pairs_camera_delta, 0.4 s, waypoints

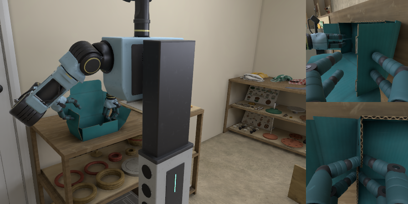R -258 105 1426, -8 94 33, -72 17 -67, 0, tips 18 1 122, 19 13 129, -19 6 131, -19 -6 130. L -422 53 1251, 56 47 68, -48 85 -19, 50, tips 18 33 131, 19 -33 131, -19 -33 131, -19 33 131. Base. Camera 565, 2 -96 -28

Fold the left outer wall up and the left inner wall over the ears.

R: position x=+0 y=+1 z=+1 rotation rx=+0.4 ry=+0.2 rz=-0.7 thumb thumb_x=+0 thumb_y=+20 thumb_z=-18 index index_x=+1 index_y=-31 index_z=-18 middle middle_x=+1 middle_y=-37 middle_z=-28 ring ring_x=+1 ring_y=+37 ring_z=-28 | L: position x=+33 y=-7 z=+30 rotation rx=+1.5 ry=+0.5 rz=-1.0 grip=-1 thumb thumb_x=+0 thumb_y=+0 thumb_z=+0 index index_x=+0 index_y=-1 index_z=+0 middle middle_x=+0 middle_y=+0 middle_z=+0 ring ring_x=+0 ring_y=+0 ring_z=+0 | base forward=+1 left=+0 turn_left=+0.0
